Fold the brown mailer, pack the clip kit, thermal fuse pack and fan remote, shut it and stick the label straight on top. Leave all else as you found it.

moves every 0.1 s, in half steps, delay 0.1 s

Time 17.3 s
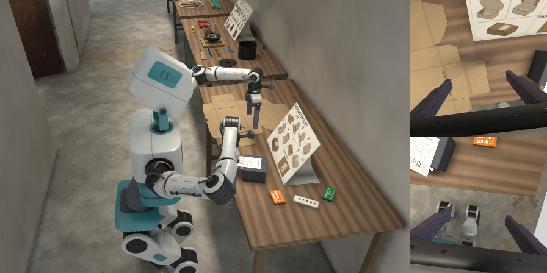C537 R519764528500600500512500401128e504708455 L555771644500600500513500401128e486717671

hold
R500496500 L500496500
R500486500e500486500 L500486500e500486500
R500472500e500470500 L500472500e500470500
R500460500e500460500 L500458500e500460500
R500450500e500456500 L500450500e501456497
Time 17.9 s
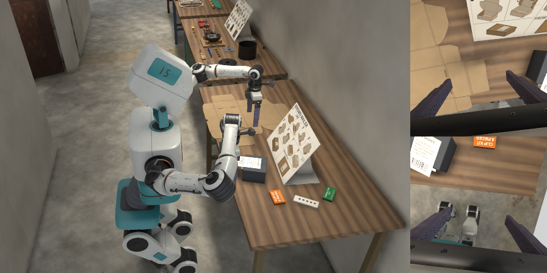C537 R519758528500600500512500401128e504702455 L555764644500600500513500401128e486711671

R500448500e498454501 L500448500e501454497
R500456500e500458500 L500456500e500458500
R500462500e500460500 L500462500e500460500
R500462500e500462500 L500462500e500460500
R500462500e500462500 L500460500e500462500
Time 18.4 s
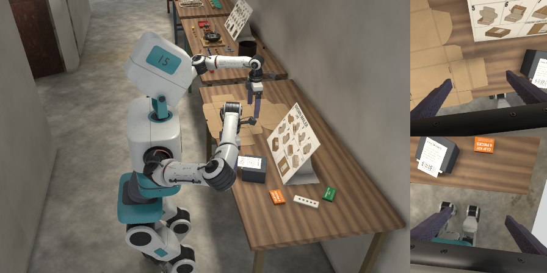C537 R519745528500600500512500401128e504691456 L555752644500600500513500401128e486699671

R500462500e500462500 L500462500e500462500
R500464500e500462500 L500466500e500462500
R500462500e500462500 L500462500e500462500
R500462500e500462500 L500462500e500462500
R500464500e500462500 L500464500e500462500
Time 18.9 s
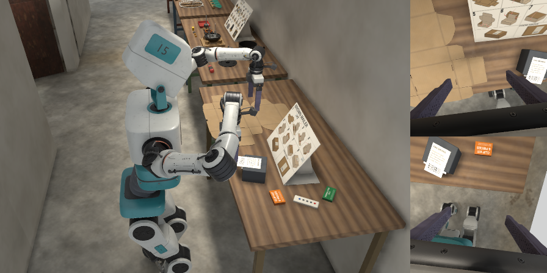C537 R519734528500600500512500401128e504680456 L555741644500600500513500401128e486689671

R500472500e502464499 L500472500e501466502
R500484500e502476499 L500484500e500476504
hold
L500500500
hold
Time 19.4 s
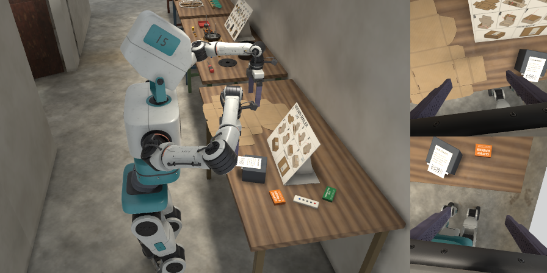C537 R518731528500600500512500401128e505675455 L555738644500600500513500401128e486684671

hold
hold
R500498500 B500500499
B499500494
B497500487
B495500480
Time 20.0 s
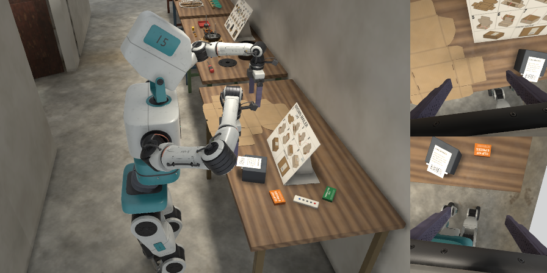C537 R518730526500600500511500401128e502675454 L556737642500600500511500401128e488684670

B494500474
B493500468
L501500497 B492500462
R499500498 B490501456
B489501450
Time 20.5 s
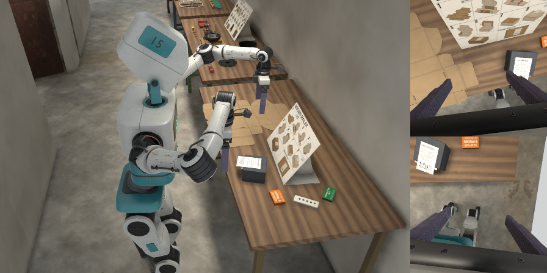C537 R508730515500600500497500400128e483675445 L562737624500600500497500400128e498683661

B488501445
B487500440
L502500499 B485500436
B484501432
B484502428
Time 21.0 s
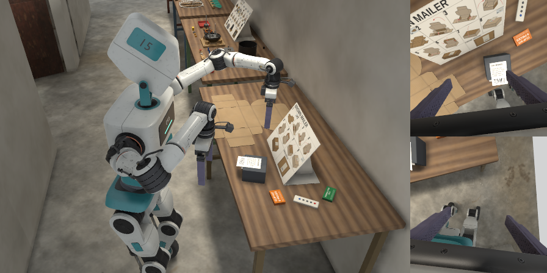C537 R491730499500600500477500403128e456675437 L567737595500600500477500403128e510683646

B484501425
R500500500 L500500500 B483501422
B482501420
B482502419
B482502418
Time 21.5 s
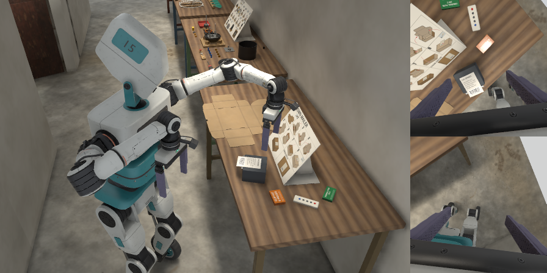C537 R461730484500600500449500414128e410675435 L562737553500600500449500414128e523683619

L502500499 B482501417
B481501417
B481501418
B482501419
B483502420
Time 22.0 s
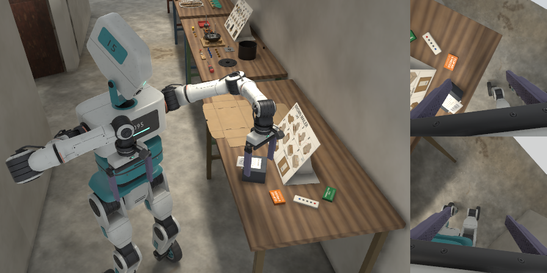C537 R426730478500600500424500434128e362675447 L543737512500600500424500434128e528683587

B483502422
B483501425
B484501429
B485501432
L503500501 B486501436
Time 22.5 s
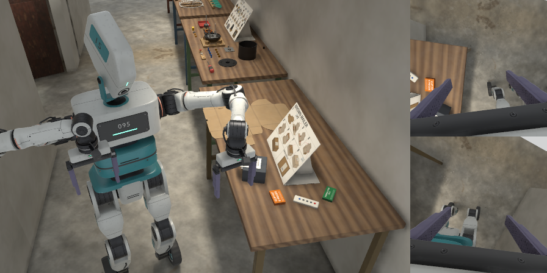C537 R395730483500600500409500459128e324675472 L516737481500600500409500459128e523683557

B487501441
B488500446
B489500451
B490500456
B492501462
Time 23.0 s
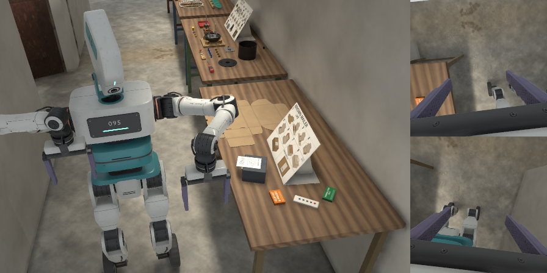C537 R373730492500600500402500479128e301675498 L492737465500600500402500479128e513683537

L503500501 B493501468
R502500499 L503502501 B494500474
R502500499 B496500481
B497500488
L503500501 B499500494
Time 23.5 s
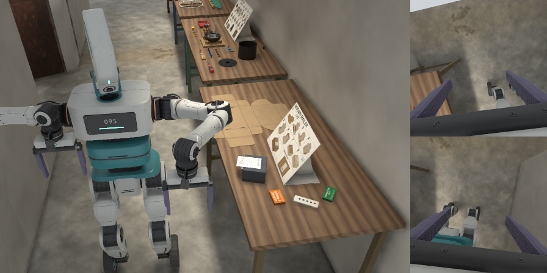C537 R363730498500600500401500489128e291675513 L479737459500600500401500489128e507684527

R502500499 L503500501 B497500501
B491500507
B483499514
B474499521
B466499527
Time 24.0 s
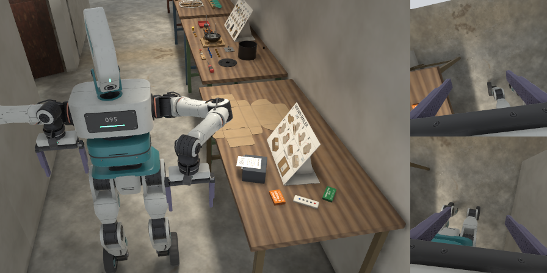C537 R365731503500600500401500486128e293675517 L482737469500600500401500486128e508684538

L501498504 B459499532
B453499537
R501498502 L501498502 B447498542
B442498546
B438497550
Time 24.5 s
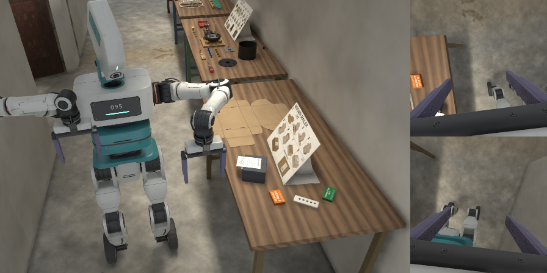C537 R373730524500600500404500473128e298675526 L493737505500600500404500473128e510684572

B435497552
B433496554
R500500500 B431496555
B431496556
B432497555
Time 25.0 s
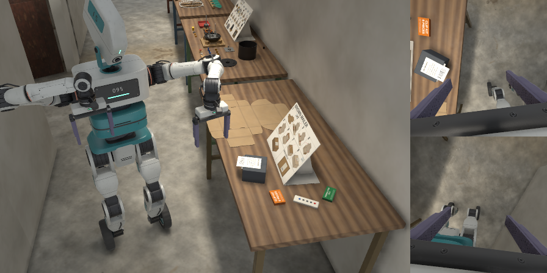C537 R379730561500600500412500452128e306675547 L500737569500600500412500452128e500684643

L500500500 B433497553
B436497551
B439497549
B444497546
B449498541
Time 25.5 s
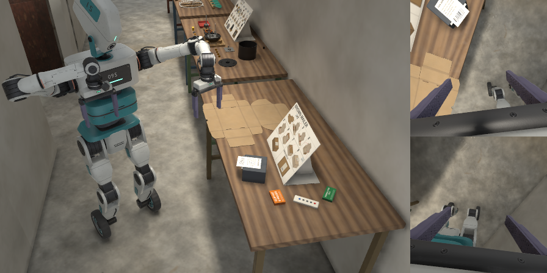C537 R377730590500600500422500437128e308675562 L495737620500600500422500437128e484684688

R499502498 B455499536
B462499531
B469499525
L500502496 B477500519
B485500512
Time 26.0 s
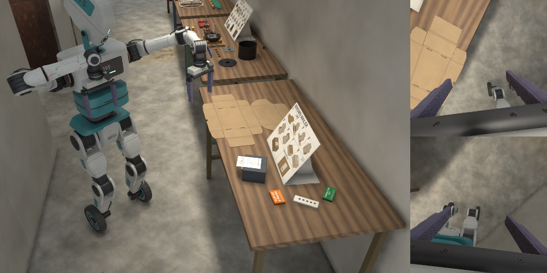C537 R373730610500600500431500428128e308675575 L486737655500600500431500428128e464684725

R501500497 L501502497 B493500506
hold
hold
hold
hold
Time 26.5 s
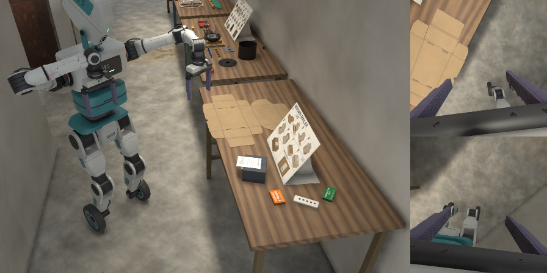C537 R373730611500600500432500427128e308675576 L486737657500600500432500427128e462684728

hold
B502500503
B505500511
B510500522
B515500532
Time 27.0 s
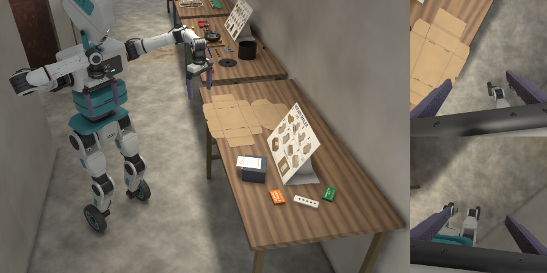C537 R376730611500600500433500426128e310675575 L488737660500600500433500426128e463684729

L503502501 B519501541
L503502501 B523501549
R503500501 L501500504 B526501557
B530502563
B532502569
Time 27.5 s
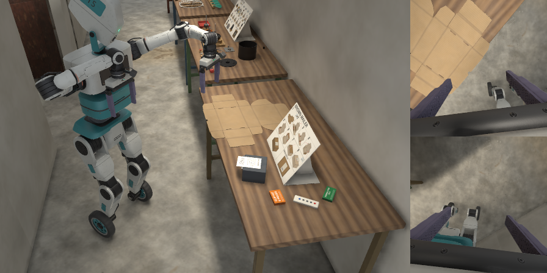C537 R404730612500600500450500413128e349675563 L503737684500600500450500413128e465684746

R503500501 B534502573
B535503577
B536503578
B537503578
B536502577
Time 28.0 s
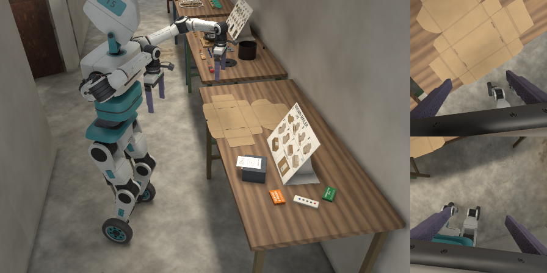C537 R443730624500600500478500403128e405675561 L517737721500600500478500403128e462684770

B535502576
B533502572
B531502566
B528502560
B525502554
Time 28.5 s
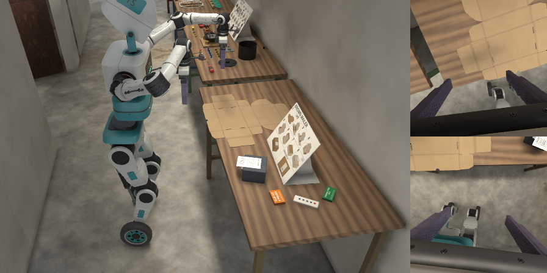C537 R471730642500600500502500400128e446675570 L519737754500600500502500400128e454684786

B521501546
B517500536
L499500498 B512500527
R499500496 B507500517
L501498497 B503500507
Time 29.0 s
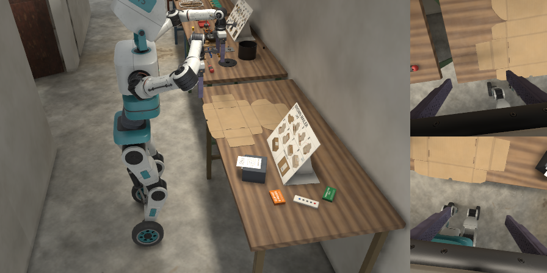C537 R486730656500600500517500401128e474675582 L517737774500600500517500401128e447684797

hold
R499500498
hold
hold
R541532501502500493484 L517528493502500493484
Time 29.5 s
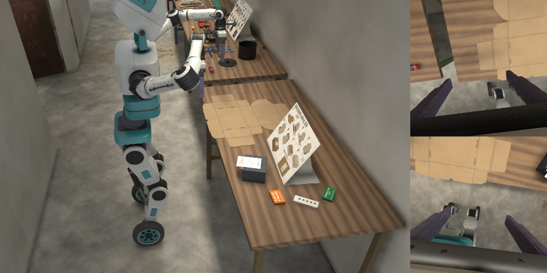C537 R486730656500600500517500401128e475675583 L517737774500600500517500401128e447684797

R581564503502500488468 L535556486502500488468
R598576502503500486500 L543570483501500487500
R598574502502500484460e516532502 L541568484502500484460
R594572504502500484460e516526507 L539564485502500484460
R596572503502500484460 L539562485502500484460
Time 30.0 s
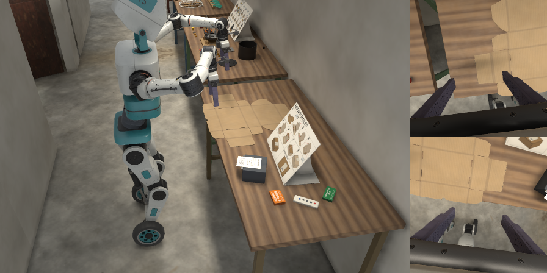C537 R508747657511599502517500401099e479683583 L526753770511599502517500402101e449689798

R598574502502500484476 L541566484502502484474
R598576502504500483479 L541566484502502484460
R596574503503500481500 L539564485502500484500
R596572503503500481484 L539564485501500487478
R597572505502500484500 L541564484501500487500
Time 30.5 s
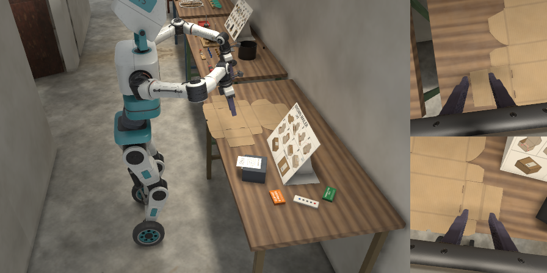C537 R536769658526596504517500401032e486695588 L538772766526596504517500401032e454699796

R598574504502500484484e521536531 L542564486502500484484e516524487
R598574502504500483500e518534529 L539564485502500484500
R596572503503500481484e520544535 L539562485502500484484
R596572503502500482500e520550539 L541562484502500484500
R589566503502500484500 L537558485503500486500
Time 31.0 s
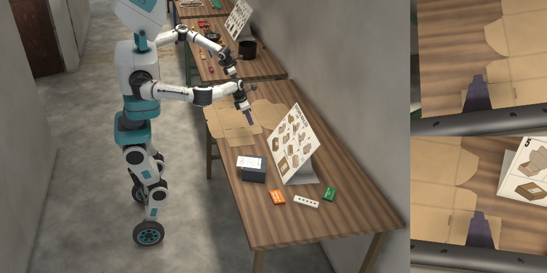C537 R562789659539592506517500401000e492706598 L550790761540592507517500401000e459707790

R555542502 L520538492501500491500
R520514501502500495500
L500498500
hold
R499506503 L498506501
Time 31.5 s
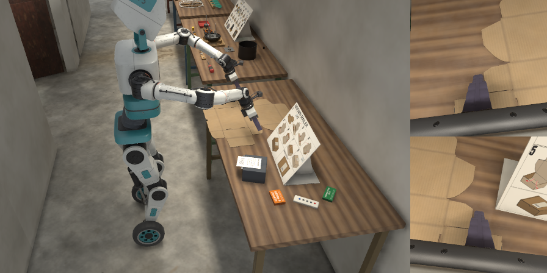C537 R569795659543590507516500401000e493710601 L553795760543590507517500401000e461710788

R490534502 L487536501
R479562502 L479562502
R486554501 L486554501
R496528501 L496528501
R500510500 L500510500
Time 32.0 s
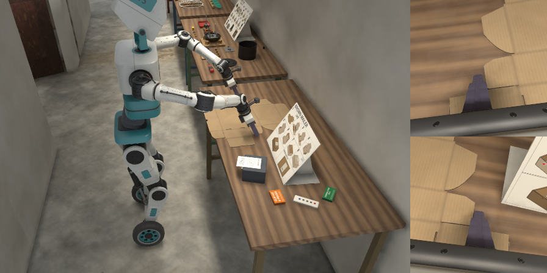C537 R567805659543590507516500401000e493715602 L550805761543590507517500401000e460714789

hold
hold
R483502496 L483506496
R467500492 L465502492
R450498487 L446500489
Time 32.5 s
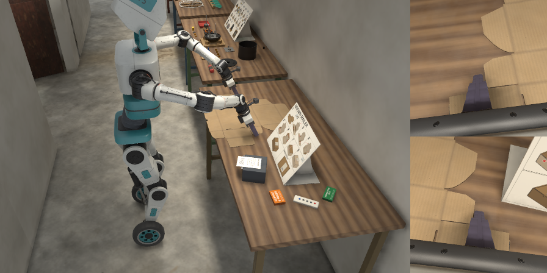C537 R565805659544590508516500401000e493715600 L548805760544590507517500401000e460714789

R443498486 L439500487
R441500487 L439502487
R441502487 L439504487
R441504487 L439504487
R442504489 L439504487
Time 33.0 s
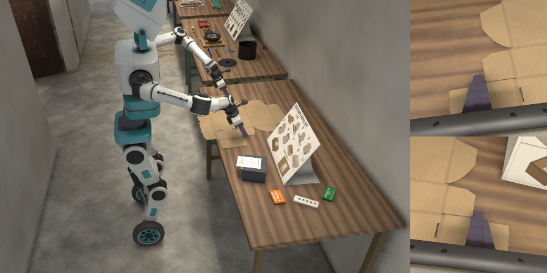C537 R549804655544589508516500401000e489713590 L532804757544590507517500401000e453712797

R442504489e489490477 L439504487
R444500490e489490478 L442504490496498501500e476500520
R457482500497500510500 L464498501478484500500e464500529
R471464514496500517516 L489492511461470498500e452504536
R465470525496500517500 L500494511453464506500e455502533
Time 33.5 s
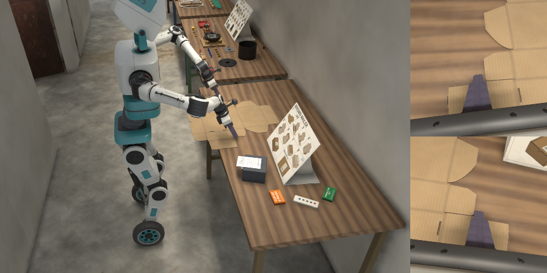C537 R535802654541591507516500401000e485710584 L520804755544590501525489404000e445712804

R450486531498500512529 L503496507450464515500
R442498532499500509500 L503498503449464518500
R440500532499500509538 L505498502449464518500
R437504536499500509500 L506498504450464520500
R439504535498500507513 L506498504448466521500
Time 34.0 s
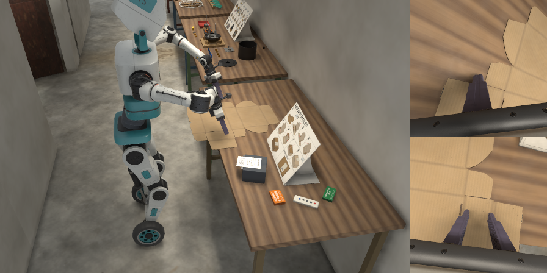C537 R521799662531595505516500401044e488708589 L521803757537589472559455433000e436714810

R438502533498498507500 L506498504449466518500
R438502533499500509514 L505498507449464518500
R438502533499500509500 L506496504449464518500
R438504533499500509514 L508496503450464520500
R438502533499500509500e514500542 L507498502452466525500
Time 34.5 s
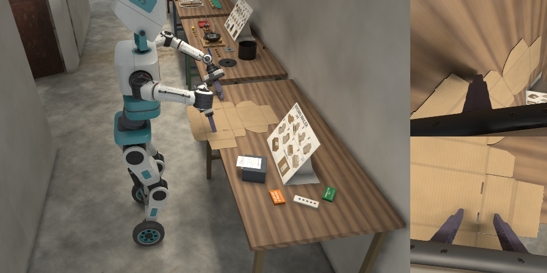C537 R503800671524597504517500401081e492709597 L522802758536574444583447483000e431723812

R438502533498500507513 L504500500455470533500
R438502533498500507500 L504502500458474540500
R438502533499500509514 L504504500461476543500
R438502533499500509500 L504506500462476545500
R441502530499500509500 L503506501463478543500
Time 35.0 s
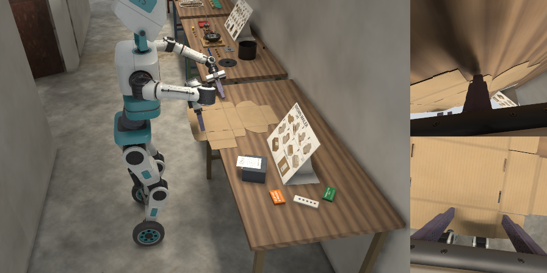C537 R484800681516599502516500401112e495711611 L524803759530558424595486527000e436732806

R464502518 L502502499478486526500
R488500507
hold
hold
hold
hold
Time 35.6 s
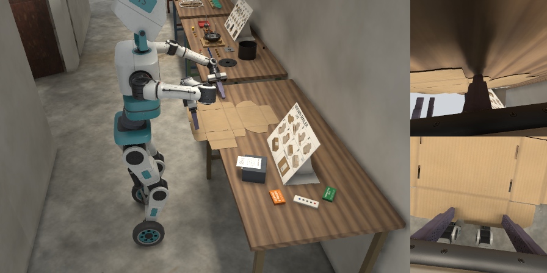C537 R479800684514599502516500401112e496712615 L524803759528553420594500533000e438734804

R504520500
R507542502
R508548503
R508542503 L501500497
R505526502500498500500 L505502479
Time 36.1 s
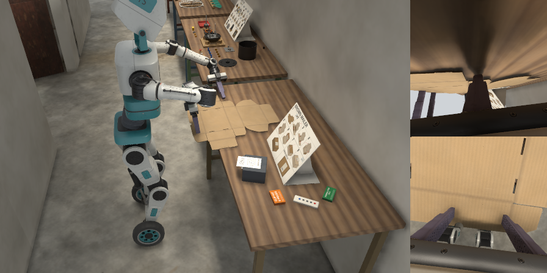C537 R481808684514599502516500401112e496717615 L524803759528553420594500533000e438734804

R503510501 L507502458
L511502451e510496492
R502496499 L510500455e510498492
R504474500 L506500472e507500495
R512452502 Le502500499
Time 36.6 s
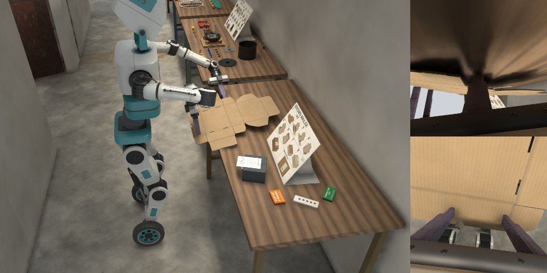C537 R482808684514599502517500401112e496717616 L527803748528554420594500533000e440734803

R535448506501500497500
R560458511502500493500
R582474513501500491500
R596486516501500491500
R602492518502500488500
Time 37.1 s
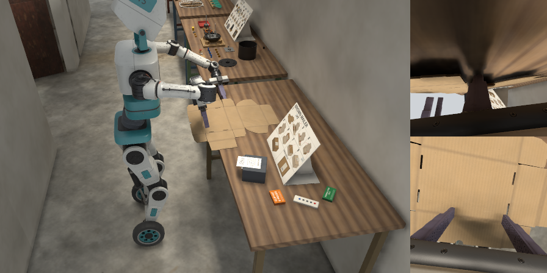C537 R497799687518598503517500401112e496711614 L527803748528553420594500533000e440734803

R602494518502500488500
R604496517502500488500
R596502516504500488500
R563526512
R528546506500500496500
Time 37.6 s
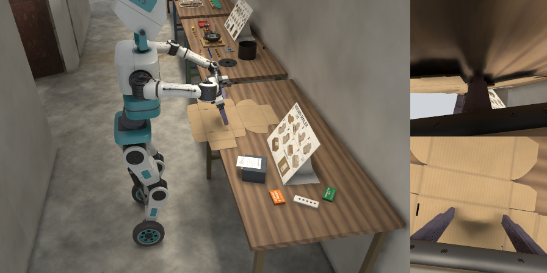C537 R524799691528596505517500401112e496711617 L527803748528553420594500533000e440734803

R507544502
R500532500
R499520498
L502502499498500501500
hold
